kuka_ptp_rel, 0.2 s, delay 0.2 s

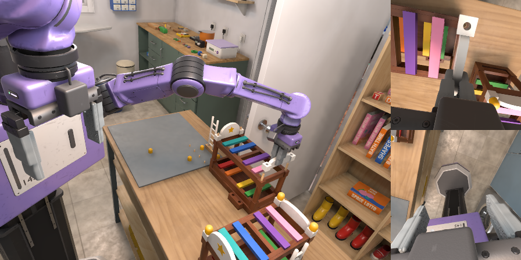R joints 153 31 75 97 97 130 -162, 348 -90 544, 0 0 -100, 0 -100 0, 94. L joints 119 6 -41 56 59 -86 47, 595 489 258, 0 0 -100, 87 -49 0, 11. Torso joints 805. Base. Camera 644 -273 793, -37 76 -54, 87 49 10

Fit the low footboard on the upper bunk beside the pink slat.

R: PTP_REL {A1 -0.09, A2 -0.18, A3 -0.04, A4 -0.19, A5 -0.02, A6 -0.02, A7 -0.05}
L: PTP_REL {A1 -0.74, A2 0.11, A3 0.19, A4 0.20, A5 -0.06, A6 1.03, A7 -0.60}
L: GRIP(6.2)
